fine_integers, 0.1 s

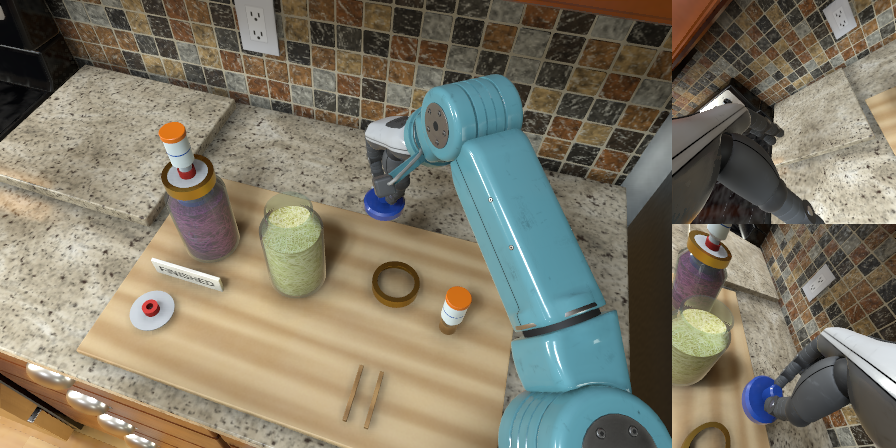R 533 -430 213, 0 0 -100, 94 34 0, 5, tips 15 32 124, 16 60 125, 7 45 63. L 550 101 325, 0 0 -100, -100 0 0, 96, tips 15 12 123, 21 -106 124, 4 -106 125. Camera 111 -337 702, 60 -4 -80, -8 -100 -1
53348,-42958,21251,18067,25679,-29,538,1496,3223,12416,1620,6012,12529,661,4510,6263,54956,10091,32510,22222,-22201,-18,9600,1520,1197,12310,2118,-10567,12424,408,-10621,12529

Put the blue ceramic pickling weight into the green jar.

53305,-38063,23451,18053,25727,21,0,1598,4259,12129,1755,5024,12209,658,4512,6252,54939,10100,32526,22221,-22199,-7,9600,1519,1197,12310,2118,-10567,12424,408,-10621,12529
